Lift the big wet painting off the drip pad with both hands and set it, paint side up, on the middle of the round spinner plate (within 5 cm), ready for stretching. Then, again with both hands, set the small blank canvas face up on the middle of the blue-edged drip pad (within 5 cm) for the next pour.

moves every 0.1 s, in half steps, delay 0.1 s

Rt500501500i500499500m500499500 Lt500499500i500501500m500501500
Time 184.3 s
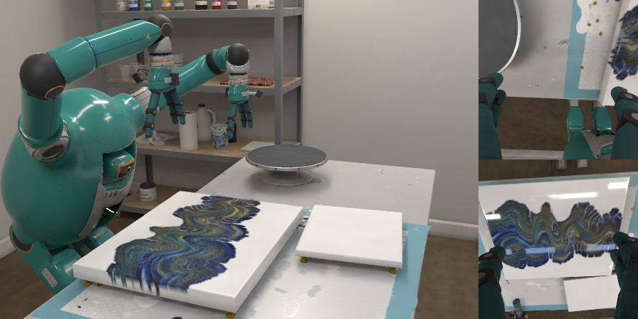C517 R451575565501600500538499593126t500425646i512574647m488574647e396538518 L497600652500600500462500408126t500575645i512426647m488426647e478555722

R500504493498496499500t500509500i500491500m500491500 L500502500496498499500t500491500i500509500m500509500
R500510480494490498500t500512500i500488500m500488500 L503504500489494502500t500488500i500512500m500512500
R501518463489482494500t500511500i500489500m500489500 L507510498480492503500t500489500i500511500m500511500
R506528446486476492500t500508499i500490499m500490499 L511516496472490501500t500492500i500511500m500511500
R510536434483474489500t500507500i500489500m500489500 L511520496467488500500t500493500i500511500m500511500
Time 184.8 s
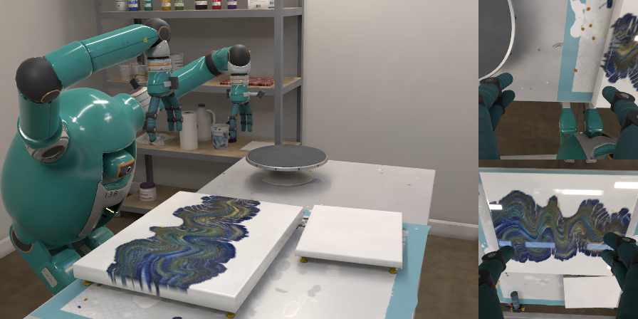C517 R451578559504600495529504596107t500437646i512561647m488561647e394539516 L498602651500599489466490406107t500563646i512439647m488439647e476556726

R512540428481472488500t500506500i500489500m500489500 L512520494466488499500t500494500i500511500m500511500
R514540425483472487500t500506500i500488500m500488500 L516518492466488499500t500494500i500511500m500511500
R517542422481474485500t500507500i500489500m500489500e458528473 L516518492467488500500t500493500i500511500m500511500
R517544422479478484500t500508500i500489500m500489500e457526477 L516518492467486500500t500493500i500511500m500511500
R518544423478478483500t500508500i500488500m500488500 L517518491466486499500t500492500i500511500m500511500
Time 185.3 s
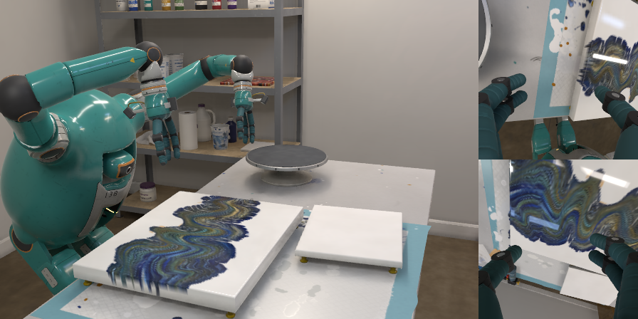C517 R456590538519596481505519598080t500447646i512544647m488544647e386547508 L502607648503591459477461411081t500553646i512455647m488455647e469562738

R517542425478480483500t500509500i500488500m500488500 L517518491466488499500t500492500i500512500m500512500
R516540427475480483500t500509500i500488500m500488500 L517520488464488500500t500491500i500512500m500512500
R513538430473482482500t500509500i500488500m500488500 L515520487464490500500t500491500i500512500m500512500
R511534433475484483500t500510500i500495500m500495500 L515522487466492499500t500491500i500507500m500507500
R509532436473484482500t500512500i500494500m500494500 L519522485466490499500t500489500i500506500m500506500
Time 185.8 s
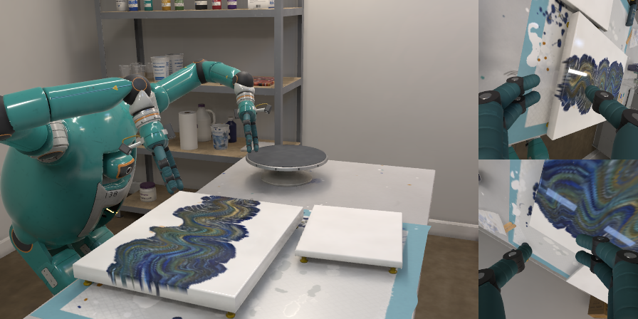C517 R461600518539585465492541591051t500460646i512528647m488528647e374556502 L507612644509573432485434426052t500541646i512472647m488472647e462565746

R508532440473484482500t500512500 L521522483466490499500t500488500i500504500m500504500
R506532442473484482500t500502500i500498500m500498500 L521524479464490498500t500488500
R504528445473486482500t500508498i500492498m500492498 L524524475465488496500t500492498i500508498m500508498
R502526448472486484500t500505500i500499500m500499500 L527526471470482497500t500496500i500501500m500501500
R500526450472486484500t500509498i500495499m500495499 L530524465472478497500t500498500
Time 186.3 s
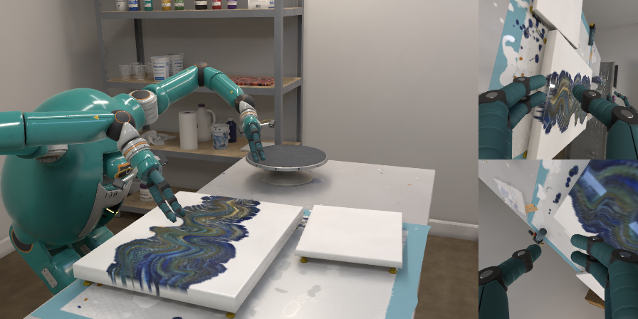C517 R463608502558567453489564576032t500472645i512521646m488521646e362563500 L513617638519547414490414450029t500525645i512479646m488479646e461569748

R498526453472488484500t500514496i500491497m500491497 L528522461477474500500
R494524455471488485500t500500501i500502500m500502500 L523524460483468502500t500499500
R492522458470486487500t500496502 L517520458486466502500e533540480
R489522462470486487500t500493502i500507502m500507502 L510518457486466502500
R485522466470486487500 L506518462487466500500
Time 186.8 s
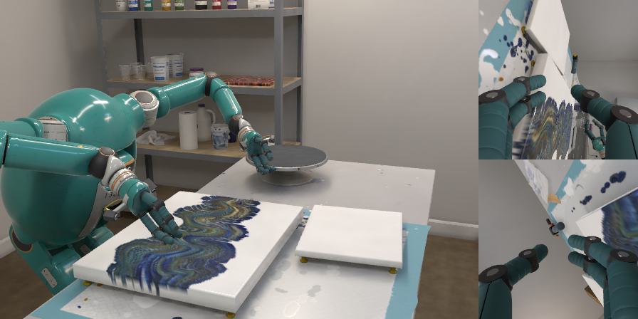C517 R463614489572544446491583555026t500477645i512521646m488521646e353567500 L520623627542532415502406466030t500524646i512477647m488477647e470577743

R481520468470484490500 L504510462485466496500
R476520472470484490500 L501506466485466496500
R473520477470484490500 L496508469488464499500
R467522485470480493500 L495508471493464500500
R459522491471478498500 L492506471496464502500
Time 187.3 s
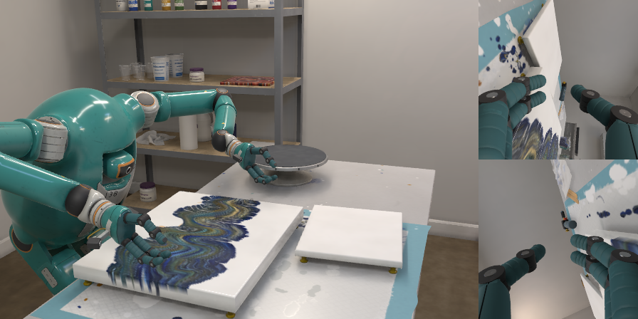C517 R457620482583521448493596528030t500476645i512523647m488523647e346568501 L521626617568522430510403479030t500524646i512477647m488477647e480592732

R448524506476476502500 L488504473499464504500
R438526518480474507500e443496525 L484504475500464507500
R439524524486474509500 L486504479498468506500
R451516525493480510500 L489502484498474503500
R470512520497488508500 L493502492499484502500
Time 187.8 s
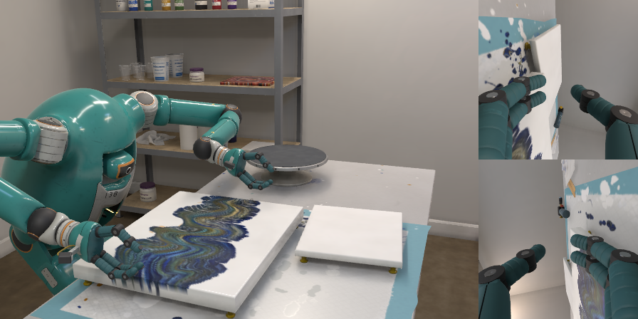C517 R442626485592517464485599508030t500476645i512523647m488523647e334567507 L518627611585524453520403486030t500524646i512477647m488477647e489604712

R488504509
R499500502499498502500
hold
hold
R499510502 L497512500498498499500
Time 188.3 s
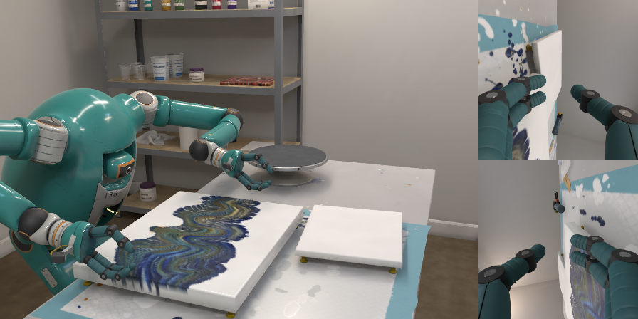C517 R439628487593519467482598506030t500476645i512523647m488523647e330566509 L517627611587525457521403487030t500524646i512477647m488477647e490607707

R494528505 L490532500
R487548507 L484550501
R483562509 L482560504
R486558509e551508473 L482558504e490530497
R488546509 L485548503
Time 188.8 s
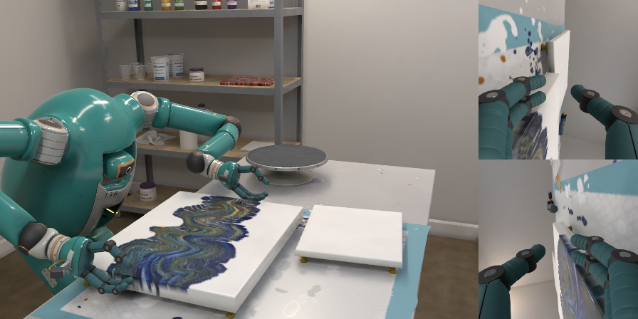C517 R437639488593519467482598506030t500476645i512523647m488523647e335568506 L514639611587524457521403488030t500524646i512477647m488477647e488614706

R496528512 L488528496
R502514517 L491516488
R508504519 L492504481
R510502520 L492500481
R509500517 L492500484
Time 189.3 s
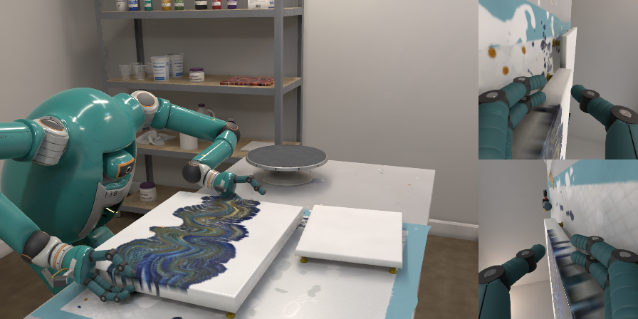C517 R437644493593519467482598506030t500476645i512523647m488523647e343570502 L511644608587524457521403488030t500524646i512477647m488477647e487618703

R509500517 L493500487
R509500517 L491500486
R509500517
R509500517504500498500
hold
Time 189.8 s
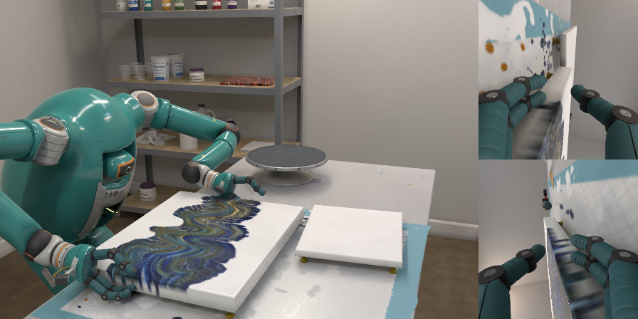C517 R437644493592519467481598504030t500476645i512523647m488523646e344570502 L511644608587524458520403486030t500524646i512477647m488478647e487619701

hold
R511500518 L489500484
R513500523 L486500482
R515492527505500496500 L486494479496500499500m500499500
R517482528505500494500 L485484476494500498500m500499499
R521466526504500491500m500501500 L487468475492500497500m500499499
R525446524m500498500 L489448474491500498500m500501499
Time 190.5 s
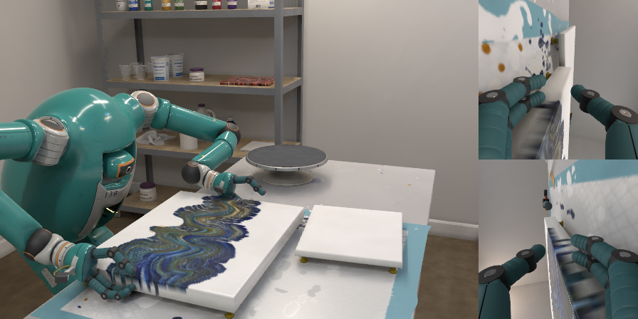C517 R437643494592519466481598504032t500476645i512523647m488526647e343570502 L511643607588523458518403485031t500524646i512477647m488475647e487619701

R533434520m500494500 L498434473
R542430514m500490499 L506428469m500509499
R541444516506500492500m500487499 L503444470m500513498
Rm500485498 L492470474m500514498
R518486526m500484498 Lm500515497
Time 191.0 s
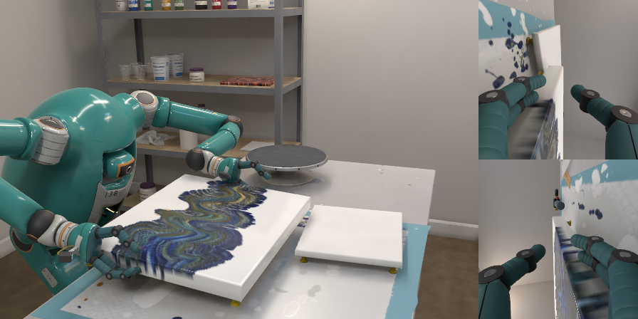C517 R441630492593517466483598502035t500476645i512523647m488532647e335566506 L516630605588521457516402485034t500524646i512477647m488469648e490611701

Rm500483498 Lm500515497
Rm500483497 Lm500516496
Rm500483497 Lm500515496
Rm500483497 L480492480m500515496
R518492526 Lm500514496
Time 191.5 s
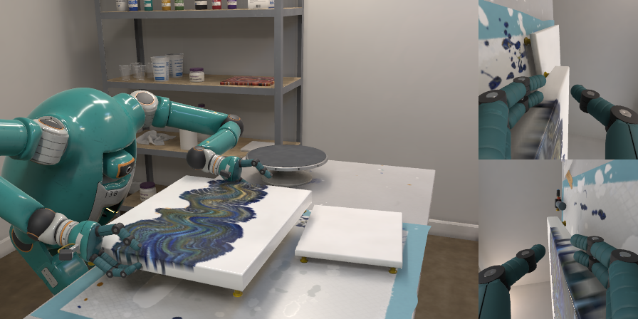C517 R441629492593517466483599502032t500476645i512523647m488526647e335565506 L516630605588521457515402485031t500524646i512477647m488475647e490611701

Rm500484496
hold
Lm500512496
R519490527 L483488479
R529480532506498495500 L489478482492498504500
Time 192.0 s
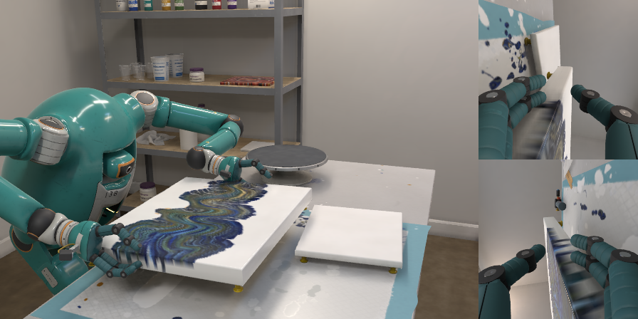C517 R441629492592517466483599502030t500476645i512523647m488523647e335565506 L516630605588521457516402485030t500524646i512477647m488478647e490611701

R542468537 L498468486m500511496
R559460545509496494500 L511460496492496504500
R576458553509496494500 L524456505e505470506
R594458562506494495500 L538456516492494504500m500510496
R608460570506492495500 L547458528492492504500
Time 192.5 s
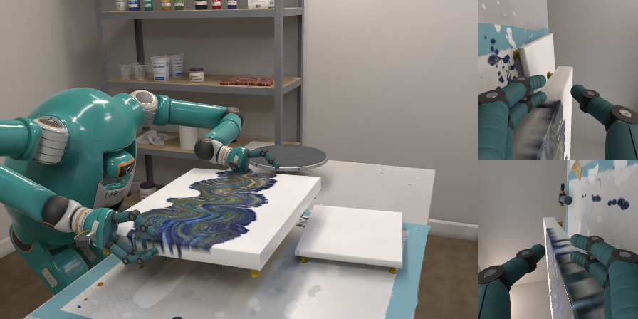C517 R452622496593517467483598502030t500476645i512523647m488522647e337566505 L524622611589521459516402486029t500524646i512477647m488478647e490605706

R613466576508492493500m500488496 L548466536492492504500
R611470582509492494500 L544470541493492502500
R609474588508490496500 L538476546492490501500m500509496
R606476591506488495500 L531478551490490503500
R603482596506488495500m500489497e623512493 L525482557492488504500
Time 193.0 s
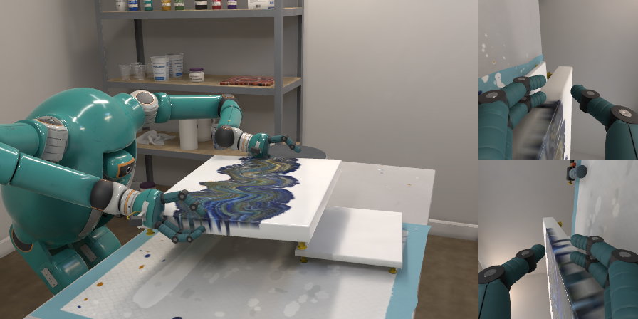C517 R477616509595517474482598501030t500476645i512523647m488522646e358571498 L541617629592520465517402487030t500524646i512477647m488478646e486596721

R602482600509488494500 L521484561492488504500
R598484605508486496500 L516488565490488503500
R593486609506486495500 L509488567492486501500
R587488614506486495500 L501488571493486502500m500510496
R581488617508486496500e611510529 L497490573490486503500
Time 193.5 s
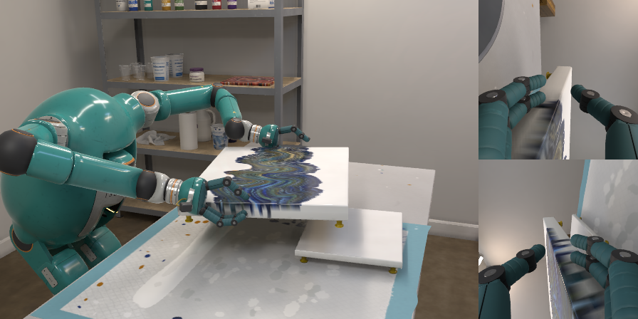C517 R501615528598517486483598498030t500476645i512523647m488522646e384573499 L550615654595520476518402489030t500524646i512477647m488477646e476587737

R578486622508484496500m500489497e609504535 L493492575490486503500
R574486624508484496500e603506543 L487492576492484501500
R567490629508484496500e599512545 L482492579492484501500
R562488630508484496500m500489498e592510550 L481490578492486501500
R556490634510486497500e592508558 L476494577492486501500m500510497
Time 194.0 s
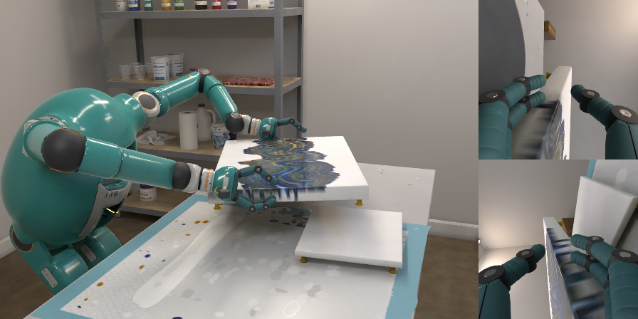C517 R519616551599517499483598496030t500476645i512523647m488522646e406575506 L550616684597520490519402491030t500524646i512477647m488477646e462575749

R554480634508486496500 L477486576490486500500
R545492635508486499500 L474496573490486503500m500511497
R543488638510486497500 L474492573492486501500m500511497
R540486642510486497500 L473492575492488501500e452464506
R536488644508486499500 L473494575492488501500
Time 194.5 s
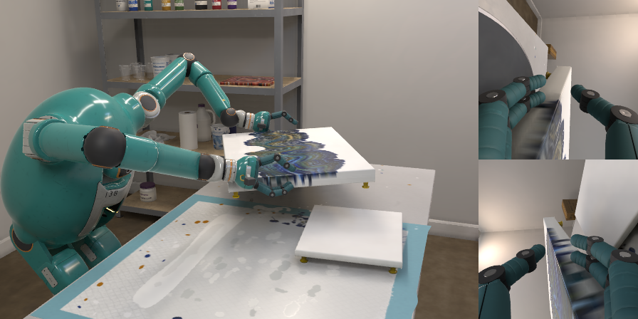C517 R531615578598517512484599495030t500476645i512523647m488523647e424577519 L545615713598520502520402494030t500524646i512477647m488477647e447560753

R532486645507488498500m500489497 L474494573490488500500
R528486647508488499500m500490497e563502589 L475494572490488500500
R526488648508488499500e558504592 L478494571490490500500
R524490649508490499500e556510601 L481498571492490501500m500512497
R520500649508490499500 L485506569493492500500m500512496
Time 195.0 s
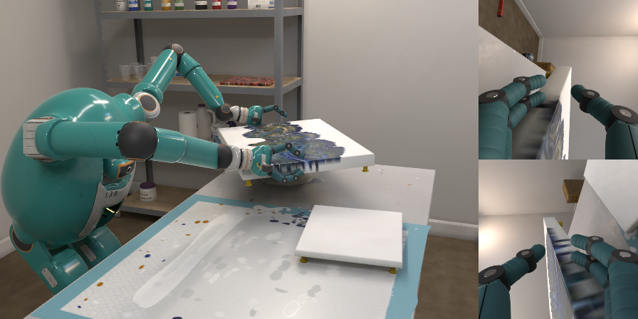C517 R541615606596517523485599492030t500476645i512523647m488523646e438579537 L540615742597520513520402497030t500524646i512477647m488477647e435551754

R517508646510492500500 L489516564491494498500
R511524634510494500500 L491530551490494500500
R505538615m500490498 L496544532
R498548589509498502500 L499556504
R493548568 L502558484490500500500
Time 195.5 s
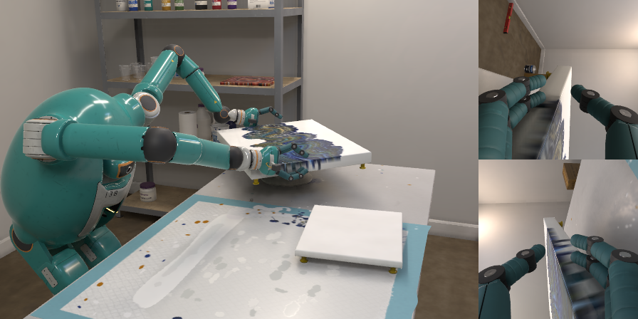C517 R546623629594516529485599492030t500476645i512523647m488523646e447587556 L537623765596520520521402497030t500524646i512477647m488477647e434551754

R490544556509500502500 L503552470
R488536549508500503500 L502542464490502503500
R486526547 L504530462
R488516549509502504500 L504520462489502502500
hold
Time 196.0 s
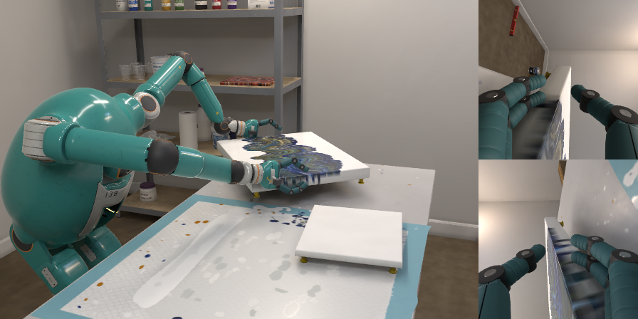C517 R547635631594518529484598491030t500476645i512523647m488523646e447596560 L536634766596522520522403497030t500524646i512477647m488477647e441558755

R488502549509500502500 L505506461
R489502547
Rm500492499
hold
R489500537m500493499 L503500470
R493500525m500494499 L500500480
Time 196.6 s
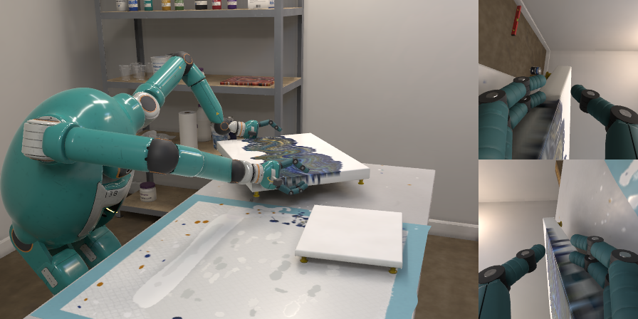C517 R547635631593520529482598491029t500476645i512523647m488521646e447596561 L536635766595523520523403498030t500524646i512477647m488477647e442559755

R497500510 L499500492
R501498496m500496499 L496498502e492502504
R505494484 L495494514m500509496
R507490475m500499500 L495490524m500504498
R506490469503504500500m500504501e498486486 L493478525497502500500m500495502
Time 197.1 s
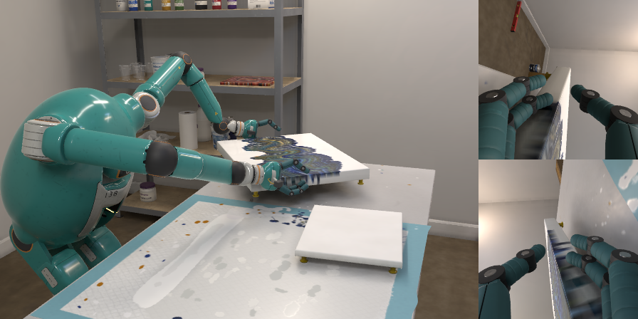C517 R548635628593519530482598494027t500476645i512523647m488517645e447597559 L535635768596522518523403501025t500524646i512477647m488487643e440559756

R502490471502506501500m500506501e498480486 L497460518494508501500m500491504
R502484461500510503500e498476483 L504436501493516500500m500491504
R500482450499510504500e495474474 L511418478490522497500m500494502
R501480443498510503500m500502500 L519420452492522494500
R502486441499510504500 L526438427493520492500
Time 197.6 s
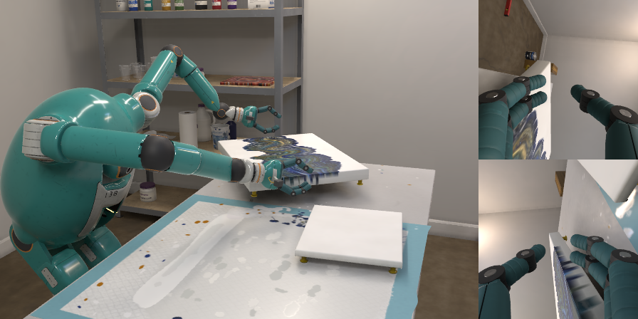C517 R548631617595521524480598496030t500476645i512523647m488522646e446592553 L536619768598522505521402505029t500524646i512477647m488478647e432552755

R505488441499510504500 L530456412494518491500
R505492441500508503500 L529470406496514492500
R503492440499508502500 L530478402499512492500
R503492440499508502500 L531482400499512492500
R505492441500506503500 L532488401499512494500
